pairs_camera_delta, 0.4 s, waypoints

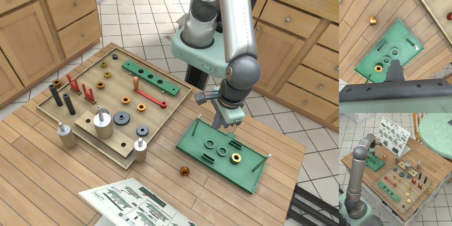R 146 36 699, -10 58 81, -29 -79 53, 0. Base. Camera 718, 10 -58 -81

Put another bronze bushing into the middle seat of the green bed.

position x=-25 y=+24 z=-21 rotation rx=+8.7 ry=-12.9 rz=-19.2 grip=+40 | base forward=+0 left=+0 turn_left=+0.0
